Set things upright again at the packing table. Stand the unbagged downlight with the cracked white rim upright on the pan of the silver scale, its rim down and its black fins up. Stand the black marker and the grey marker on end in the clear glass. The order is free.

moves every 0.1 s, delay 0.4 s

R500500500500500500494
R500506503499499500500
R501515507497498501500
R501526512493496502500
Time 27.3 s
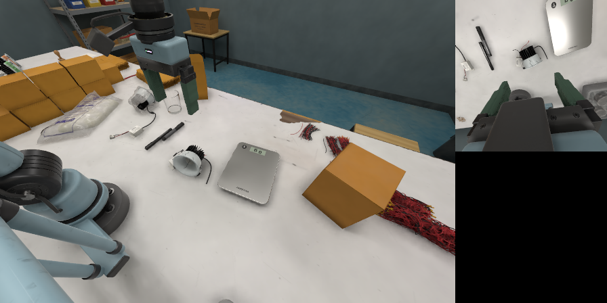C550 R468551330500600500585500447094

R502536515488494503500
R501541516485492504500
R501542516484491504500
R501543514484491504500
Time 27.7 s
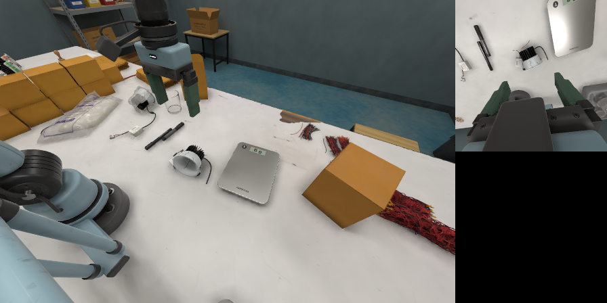C550 R468557333499600495586499449088

R502543512484491504500
R501540509485492503500
R501536506487493503500
R500529501491495502500
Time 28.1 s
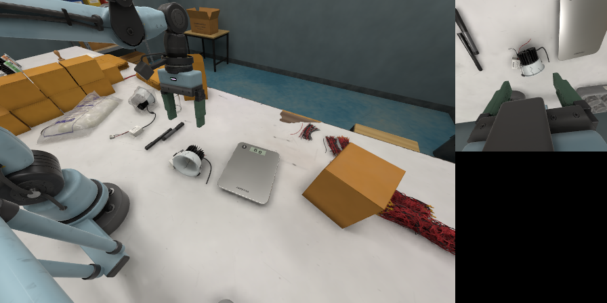C550 R469574339495596473592494461088

R500522499495498501500
R500513499
R500505499500500501500
R500501500
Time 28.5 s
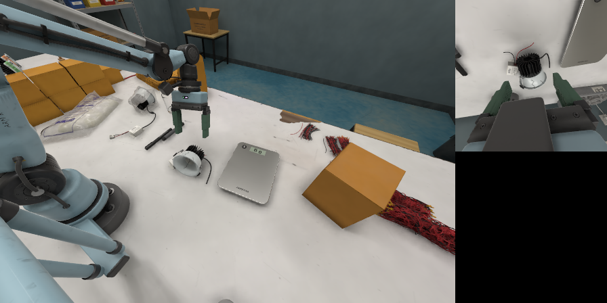C550 R469588342495590456595492471088

R500500500
hold
R500502499
R500511497
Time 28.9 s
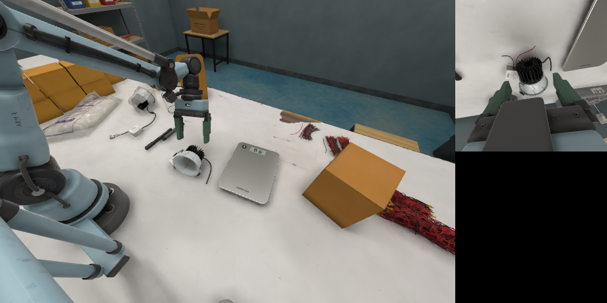C550 R469593341494588454596492472088

R500520495500500499500
R500527494
R500528493
R500523494
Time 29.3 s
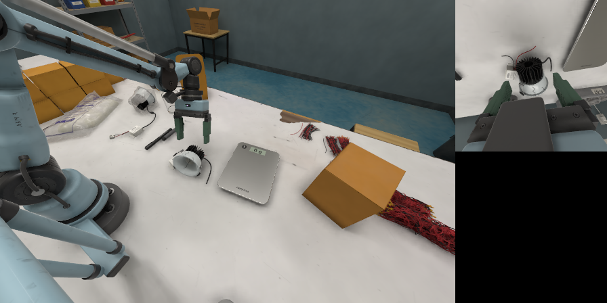C550 R469594341494588454596492472088

R500517496
R500511498
R500507498
R500503499
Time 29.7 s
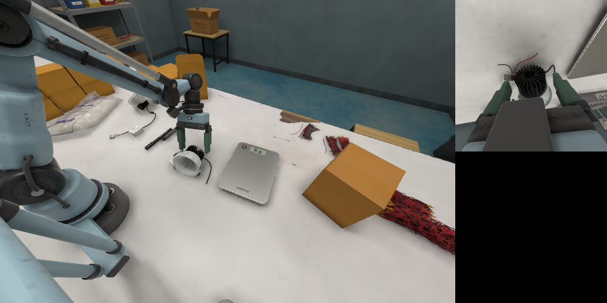C550 R469605338495588454596491472088

hold
hold
R500500500500500500460
R500500500500500500460
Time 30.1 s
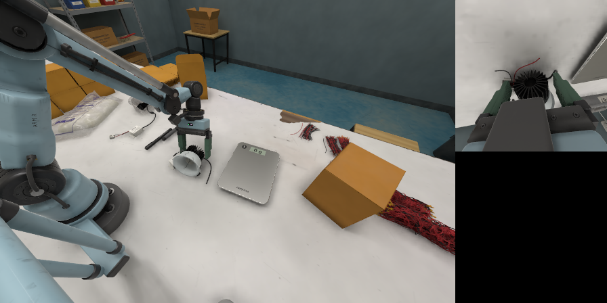C550 R469608337495589454596491472088

R500500500500500500460
hold
R500500500500500500460
R500500500500500500460
R500500500500500500490
R500500500500500500490
R500500500500500500490
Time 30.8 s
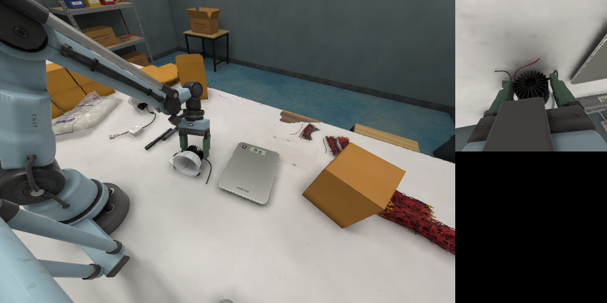C550 R469608337495589454596491472069

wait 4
R500494500
R500488500501501499500
R502483500502503495500
R504480500504506492500
R506480500505508488500
R508482499506510486500
